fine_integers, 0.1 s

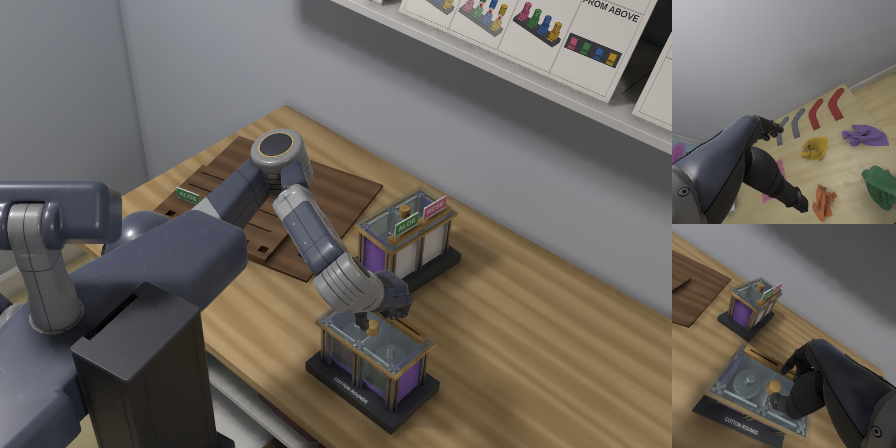R -197 -442 182, 11 -7 -99, -21 -98 4, 19, tips 15 24 124, 15 71 125, 6 44 70, -10 40 61, -22 39 57. L 544 -42 257, 0 0 -100, -100 0 0, 96, tips 15 12 123, 21 -106 124, 4 -106 125, -13 -107 122, -28 -104 102. Base. Camera -668 465 1292, 39 -64 -66, -85 -53 1
-19733,-44222,18238,30613,-3251,1806,1856,1472,2354,12411,1515,7052,12503,634,4369,6950,-1017,4007,6127,-2169,3900,5713,54437,-4247,25744,-22210,22215,47,9600,1507,1199,12309,2109,-10567,12423,401,-10621,12530,-1253,-10689,12154,-2814,-10438,10221,0,0,0

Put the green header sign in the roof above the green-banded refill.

-19704,-44274,18452,30617,-3249,1819,1891,1484,2341,12417,1437,7119,12583,633,4384,7310,-1010,3945,6405,-2077,3916,5879,54442,-4257,25728,-22213,22217,52,9600,1507,1199,12309,2109,-10567,12423,401,-10621,12530,-1253,-10689,12154,-2814,-10438,10221,-1,-1,2
